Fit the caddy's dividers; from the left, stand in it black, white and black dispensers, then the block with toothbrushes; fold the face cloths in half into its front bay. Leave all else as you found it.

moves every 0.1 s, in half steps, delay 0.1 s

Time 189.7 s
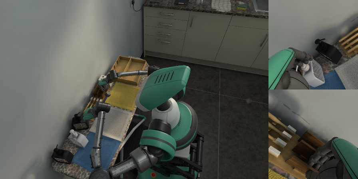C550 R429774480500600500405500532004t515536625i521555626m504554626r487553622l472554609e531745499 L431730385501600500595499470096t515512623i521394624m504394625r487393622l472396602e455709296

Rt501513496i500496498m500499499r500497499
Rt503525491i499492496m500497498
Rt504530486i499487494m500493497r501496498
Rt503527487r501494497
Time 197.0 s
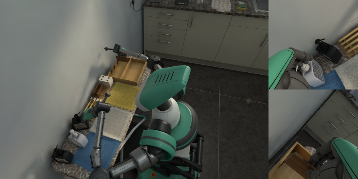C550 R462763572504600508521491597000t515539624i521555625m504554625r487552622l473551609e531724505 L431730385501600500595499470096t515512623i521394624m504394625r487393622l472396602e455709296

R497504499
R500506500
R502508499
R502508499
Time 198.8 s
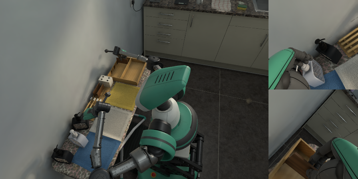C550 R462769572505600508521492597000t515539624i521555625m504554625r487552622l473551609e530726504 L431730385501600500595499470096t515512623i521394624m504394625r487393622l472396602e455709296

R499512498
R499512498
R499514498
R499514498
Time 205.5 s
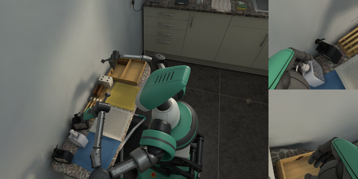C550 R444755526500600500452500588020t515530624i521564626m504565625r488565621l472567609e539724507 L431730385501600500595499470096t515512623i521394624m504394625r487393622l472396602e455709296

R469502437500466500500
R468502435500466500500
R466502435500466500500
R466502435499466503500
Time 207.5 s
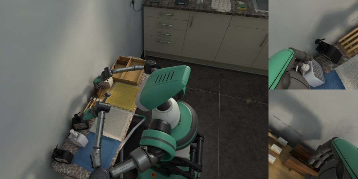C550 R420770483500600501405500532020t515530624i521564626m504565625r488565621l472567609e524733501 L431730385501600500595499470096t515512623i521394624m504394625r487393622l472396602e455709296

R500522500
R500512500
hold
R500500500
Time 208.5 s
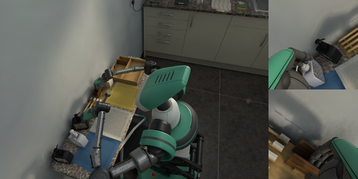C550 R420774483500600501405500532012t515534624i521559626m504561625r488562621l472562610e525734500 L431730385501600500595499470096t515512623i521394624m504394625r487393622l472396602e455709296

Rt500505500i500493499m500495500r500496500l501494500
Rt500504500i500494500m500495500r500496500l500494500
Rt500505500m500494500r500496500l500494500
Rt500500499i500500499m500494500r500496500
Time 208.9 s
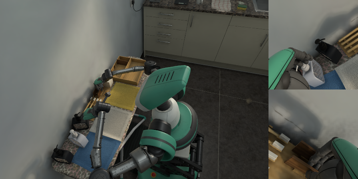C550 R420774483500600501405499532004t515536625i521555627m503555626r488558621l472555610e525734500 L431730385501600500595499470096t515512623i521394624m504394625r487393622l472396602e455709296

Rt501507498i500494498m501499499r500493500l500495500
Rt502518493i500489496m501497497r500491500
Rt503528488i499485494m501495496
Rt504530486i498484493m500494497r501496498
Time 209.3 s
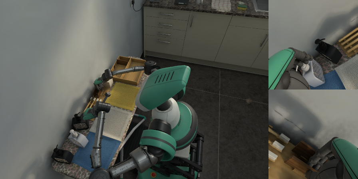C550 R420774483500600501405499532001t515537625i522553626m504554624r487552623l472551610e525734500 L431730385501600500595499470096t515512623i521394624m504394625r487393622l472396602e455709296

Rr501494497
Rl501498499
Rt504529487r501495497
Ri503484493r501494497
R503492501
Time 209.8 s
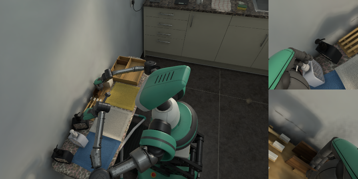C550 R420774483500600501405499532000t514538624i516553625m504553624r487552622l472550609e525734500 L431730384501600500595499470096t515512623i521394624m504394625r487393622l472396602e455709296

R503480501
R503464501m501495498l499500500
R504450501
R510440505500504500500t503528487i503482492l501500500
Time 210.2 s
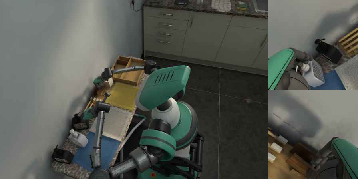C550 R420769483500600501405499532000t515539624i516554626m504553624r487550621l472549609e525733501 L431730385501600500595499470096t515512623i521394624m504394625r487393622l472396602e455709296

R517438513499512498500i503479491r501498499
R523440520499518498500
R529444524500522500500
R531450530500524500500t499526488i499480492
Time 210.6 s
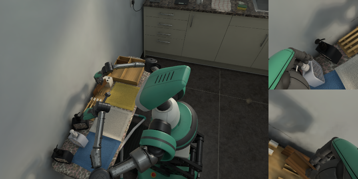C550 R425756487500600500409500542000t517539624i521555626m504553625r488550621l473549609e526728503 L431730385501600500595499470096t515512623i521394624m504394625r487393622l472396602e455709296

R528460533500526500500
R526476540500528500500
R525490544500530500500
R525496549502532499500
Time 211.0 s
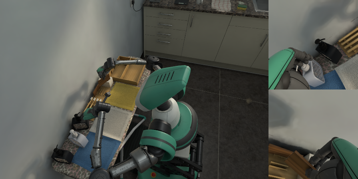C550 R431750495499600500420499560000t517539624i521555627m504553625r488550621l473549609e530725504 L431730385501600500595499470096t515512623i521394624m504394625r487393622l472396602e455709296

R525500551502532499500
R525500551503532501500
R525500551501534502500
R525500549500534500500t498526488i499480491
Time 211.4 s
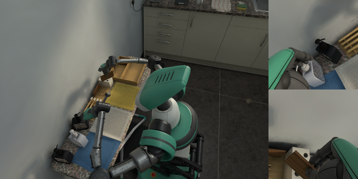C550 R435750504499600502434498575000t517539624i521555627m504553625r488550621l473549609e532725505 L431730385501600500595499470096t515512623i521394624m504394625r487393622l472396602e455709296

R525500551502532499500
R525500551503532501500
R525500549503532501500
R525500549502532499500t498525488i501479490
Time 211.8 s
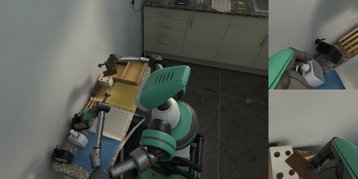C550 R441750516499600503456497590000t516540624i518555626m504553625r488550621l473549609e535724506 L431730385501600500595499470096t515512623i521394624m504394625r487393622l472396602e455709296

R525502551502532499500
R524502553502532499500
R522504554502532499500t497526488i499481492m500496498
R523506556502532499500
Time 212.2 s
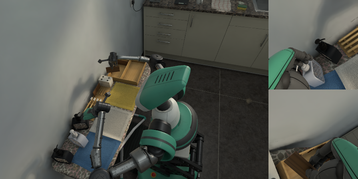C550 R446751526500600503475497597000t516539624i521554626m504553625r487551621l473549609e535724506 L431730385501600500595499470096t515512623i521394624m504394625r487393622l472396602e455709296

R522508560504530499500i497483493
R521510563504530499500i493489495r501494497
R521510565503530497500
R521512565503530497500t502528488i497484493
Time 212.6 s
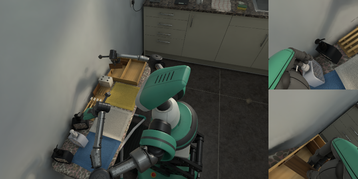C550 R451753540502600505500495600001t513538624i522554626m504554625r487552622l473549609e534723506 L431730385501600500595499470096t515512623i521394624m504394625r487393622l472396602e455709296

R521512563505530496500
R519516557506526498500t503526488i499481492
R516520547504520499500i502478491r501496498
R511526534502514499500i503477490e496494499
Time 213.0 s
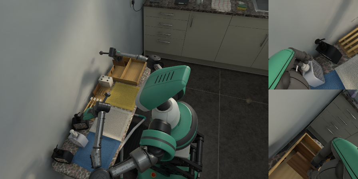C550 R455756551505600507517492598000t512539624i516555626m504554625r488551621l473549609e531724505 L431730385501600500595499470096t515512623i521394624m504394625r487393622l472396602e455709296

R506528519
R503520509i500481491
R501510502t502527488i498483492
hold
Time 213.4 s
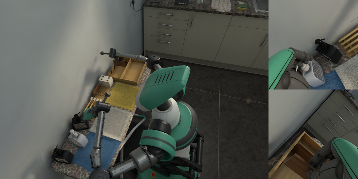C550 R456761555505600507521492597000t513538624i519554626m504553625r488552621l473549609e530723505 L431730385501600500595499470096t515512623i521394624m504394625r487393622l472396602e455709296

Rt503527488i501480491r500497498
Rt504527488i503478490
R500500500i501480491
R498504501503498501500i498484493m500496498r501496498
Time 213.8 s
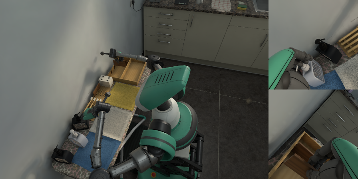C550 R456761555505600507521492597000t514538624i522553626m504554625r487552621l473549609e530723505 L431730385501600500595499470096t515512623i521394624m504394625r487393622l472396602e455709296

R498506501503496503500
R498508501501496504500
R498504501501496502500
hold
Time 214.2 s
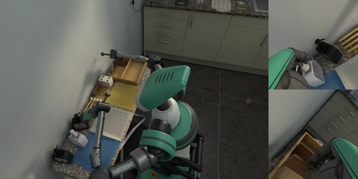C550 R455763555503600509519491598000t515538624i524553626m504554625r488553621l473549609e532724505 L431730385501600500595499470096t515512623i521394624m504394625r487393622l472396602e455709296

hold
hold
hold
hold
hold
R500500500t503527488
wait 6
R502498499499504498500t503527488i496483493
R502496499497508497500
R502496499497510497500
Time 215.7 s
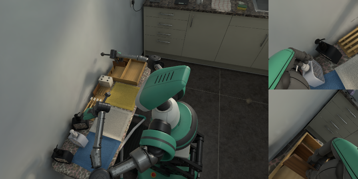C550 R455763556504600509520491597000t516538624i527552626m504554625r488553621l473549609e530724505 L431730385501600500595499470096t515512623i521394624m504394625r487393622l472396602e455709296

R502498499497508497500
R504500501499508496500
R502500499499508496500
R502500499499506498500i491484492m500497499r501494497
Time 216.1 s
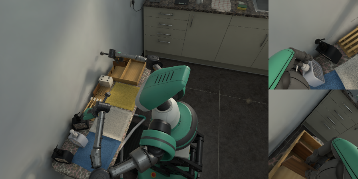C550 R456762555507600506525492596000t516537625i528551626m504554625r487554621l473549609e528724504 L431730385501600500595499470096t515512623i521394624m504394625r487393622l472396602e455709296

hold
hold
Rt503528487i493482491
R500498500t503526489i493483492
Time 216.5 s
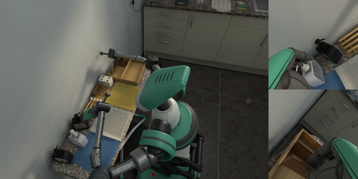C550 R456763555508600506528492596001t516537625i526552626m504554625r488553621l473549609e527724504 L431730385501600500595499470096t515512623i521394624m504394625r487393622l472396602e455709296

R500496500t503523491i495484493m501498499r501495498
Rt504519492i499486494m501499499r501498499
R500496500t504518494
Rt502517494m500499500r500498499
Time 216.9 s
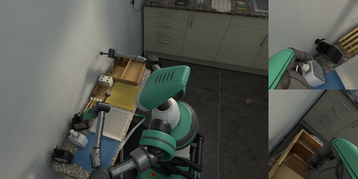C550 R456762555508600506528492596001t515538624i524553626m504554625r488552621l473549609e527724504 L431730385501600500595499470096t515512623i521394624m504394625r487393622l472396602e455709296

Rt503515495i499488495m500499500r500499499
hold
Rt503515495
Rt503514495r500499500
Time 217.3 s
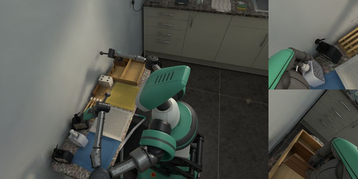C550 R456762555508600506528492596001t515538624i521554626m504554625r488553620l473549609e527724504 L431730385501600500595499470096t515512623i521394624m504394625r487393622l472396602e455709296

hold
hold
R500500500498498501500i499489496r500498499
R500500500499498503500
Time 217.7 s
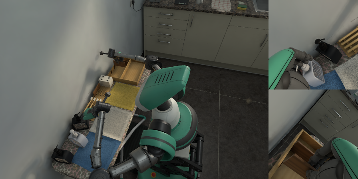C550 R456762555508600506528492596002t515537624i521554626m504554625r488553621l473549609e527724504 L431730385501600500595499470096t515512623i521394624m504394625r487393622l472396602e455709296

R500502500499496503500t503513496
hold
R500500500
hold
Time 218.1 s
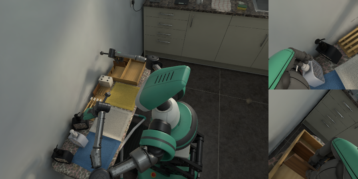C550 R456762556506600505526493596002t515537625i522554626m504554625r488553621l473549609e528724504 L431730385501600500595499470096t515512623i521394624m504394625r487393622l472396602e455709296

hold
R500502500
R499504498
R499508498
R500508500
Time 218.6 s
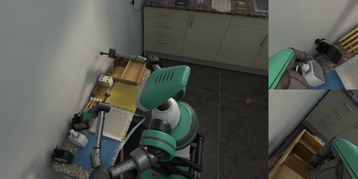C550 R456763555506600505526493596002t515537625i522554626m504554625r488553621l473549609e528724504 L431730385501600500595499470096t515512623i521394624m504394625r487393622l472396602e455709296

R500508500
R500506500
R502506499
R502506499
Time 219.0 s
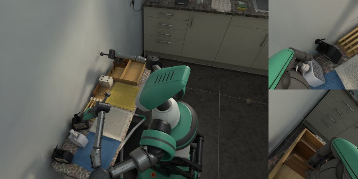C550 R455765555506600505526493596002t515537625i522554626m504554625r488553621l473549609e528724504 L431730385501600500595499470096t515512623i521394624m504394625r487393622l472396602e455709296

hold
R500500500
Rr500499500
hold
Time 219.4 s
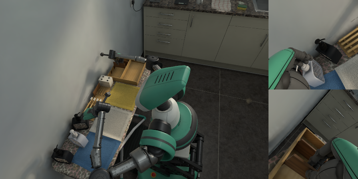C550 R456766555506600505526493596002t515537625i522554626m504554625r488553621l473549609e528725504 L431730385501600500595499470096t515512623i521394624m504394625r487393622l472396602e455709296

R500500500
R500502500
R500506500
R500510500
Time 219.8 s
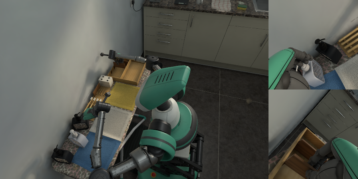C550 R456766555506600505526493596002t515537625i522554626m504554625r488553621l473549609e528725504 L431730385501600500595499470096t515512623i521394624m504394625r487393622l472396602e455709296

R502514499
R502516499
R500516500500498500500
R500516500
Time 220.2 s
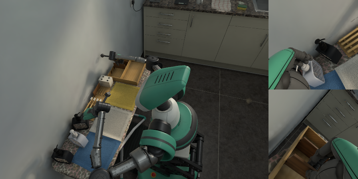C550 R456769556506600505526493596002t515537625i522554626m504554625r488553621l473549609e528726504 L431730385501600500595499470096t515512623i521394624m504394625r487393622l472396602e455709296

R499518498
R499518498
R499516498
R499512498
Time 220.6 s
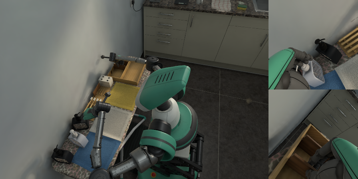C550 R456773556506600505525493597002t515538625i522554626m504554625r488553621l473549609e528727504 L431730385501600500595499470096t515512623i521394624m504394625r487393622l472396602e455709296

R499510498
hold
hold
hold
R499500498
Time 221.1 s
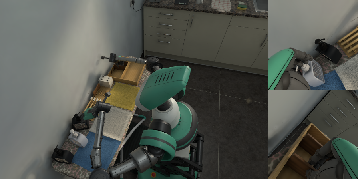C550 R456774556506600505525493597002t515538625i522554626m504554626r488553621l473549609e528727504 L431730384501600500595499470096t515512623i521394624m504394625r487393622l472396602e455709296

R499496498t504513496
R499494498
R499490498
hold
hold
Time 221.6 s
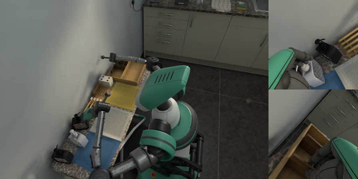C550 R456773556506600505525493597002t516538625i522554626m504554626r488553621l473549609e528727504 L431730385501600500595499470096t515512623i521394624m504394625r487393622l472396602e455709296

hold
R499494498
R499492498
R499490498
R499490498
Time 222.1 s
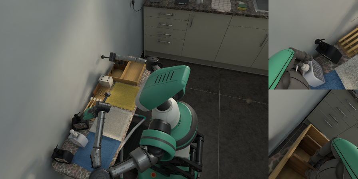C550 R456772556506600505525493597002t516538625i522554626m504554626r488553621l473549609e528727504 L431730385501600500595499470096t515512623i521394624m504394625r487393622l472396602e455709296

hold
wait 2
R501500497t503518493i498485493m500497498
R501506497t503519492i498484493r500498499
R501508497t504520492i498483493m500496498l501500500
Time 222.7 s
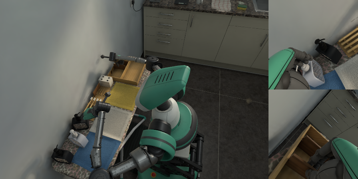C550 R456772556506600505525493597001t516538625i522554626m504554625r488553621l473549609e528727504 L431730385501600500595499470096t515512623i521394624m504394625r487393622l472396602e455709296

R500510500
R500512500
R499512498l499500500
R499510498
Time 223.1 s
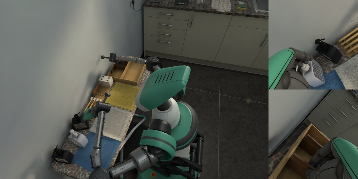C550 R456773556506600505525493597001t515539624i520554626m504554625r488553621l474549609e528727504 L431730385501600500595499470096t515512623i521394624m504394625r487393622l472396602e455709296

R499512498
hold
hold
hold
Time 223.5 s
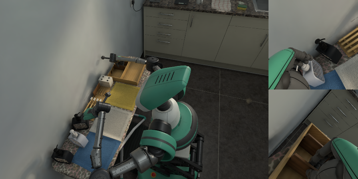C550 R456774556506600506525493597001t515539624i520554626m504554625r488553621l473549609e528727504 L432730384501600500595499470096t515512623i521394624m504394625r487393622l472396602e455709296

R500504500
R500500500t503515495i500487495m500497499
R499498498t501505499i500496499m500499500r500499500
Rt500499500i500501500m500501500r500501500
Rt500499500i499501500m500501500r500501500l500502500
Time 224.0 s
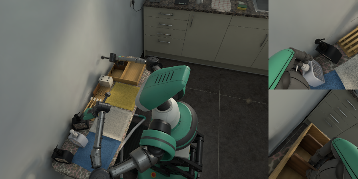C550 R456774556506600505525493597002t515538625i521555627m504555626r487554621l473549609e528727504 L431730385501600500595499470096t515512623i521394624m504394625r487393622l472396602e455709296

Rt500498499i499501499m500502499r500502500l500503500
R500500500t500498499i499502499m500502499r500503500l500503500
Rt500495500i500506499m500506500r500506500l499507500
Rt500493500i500511499m500508500r500508500l499512500
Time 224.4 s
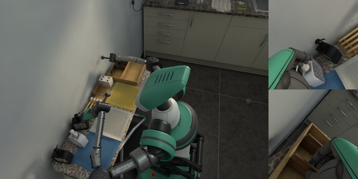C550 R455774555506600505525493597009t515535624i520559626m504558625r487558621l473553609e528727504 L431730385501600500595499470096t515512623i521394624m504394625r487393622l472396602e455709296

Ri501507499m500506500r500507500
Rt500497500i501503500m500503500l500508500
Ri501499500l500505500
hold
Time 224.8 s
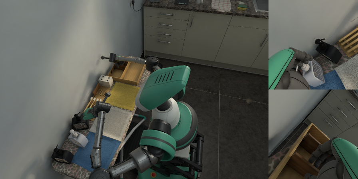C550 R455774555506600505525493597020t515530624i521566625m504564625r487564621l472564609e528727504 L431730385501600500595499470096t515512623i521394624m504394625r487393622l472396602e455709296

Ri500499500
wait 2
R502492499
R502484499
R499476498
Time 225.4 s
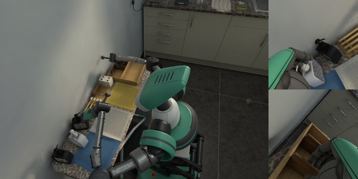C550 R456773555506600505525493597020t515529624i521564625m504564625r487565621l472567609e529727504 L431730385501600500595499470096t515512623i521394624m504394625r487393622l472396602e455709296

R499472496
R499468492499498503500
R500468487499496503500
R499468485499494503500
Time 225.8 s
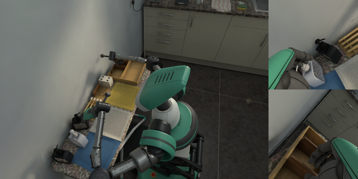C550 R455767554505600505524494597020t515529624i521564625m504564625r487565621l472567609e530725504 L431730385501600500595499470096t515512623i521394624m504394625r487393622l472396602e455709296

R499468484499492504500
R499468484497492505500
R499472484497492505500
R498478488499494503500
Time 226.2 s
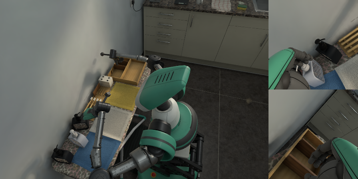C550 R455761551502600504520495598020t515529624i521564625m504564625r487565621l472567609e532724505 L431730385501600500595499470096t515512623i521394624m504394625r487393622l472396602e455709296

R499484490
R500492494498498501500
hold
R500500500500500500500
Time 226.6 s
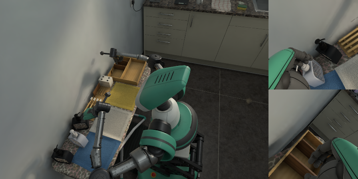C550 R454758549501600504517496599020t515529624i521564625m504564625r487565621l472567609e533723506 L431730385501600500595499470096t515512623i521394624m504394625r487393622l472396602e455709296

hold
R499498498
R497498491502494499500
R493496479503486501500
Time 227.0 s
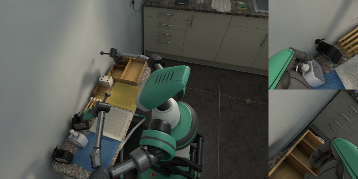C550 R454758549501600504517496599020t515529624i521564625m504564625r487565621l472567609e533723506 L431730385501600500595499470096t515512623i521394624m504394625r487393622l472396602e455709296

R487494466503480501500
R484492459504474501500
R480492452506470500500
R479492448506468500500l500499500
